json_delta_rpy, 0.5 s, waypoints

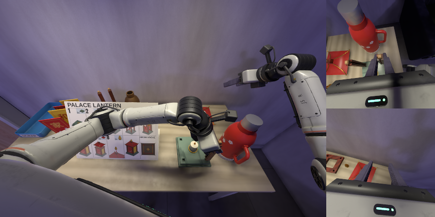R 743 -169 264, 64 31 -71, 43 -90 0, 60. L 401 -119 169, 18 -54 -82, -95 -32 0, 19. Base. Camera 147 25 586, 67 22 -71, 31 -95 0

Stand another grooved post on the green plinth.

{"right": {"position": {"x": 0.0, "y": -0.3, "z": 0.0}, "rotation": {"roll": -0.3, "pitch": -0.1, "yaw": 0.3}}, "left": {"position": {"x": 0.7, "y": 0.5, "z": -12.9}, "grip": 0.00}, "base": {"forward": -0.1, "left": 0.1, "turn_left": 0.0}}
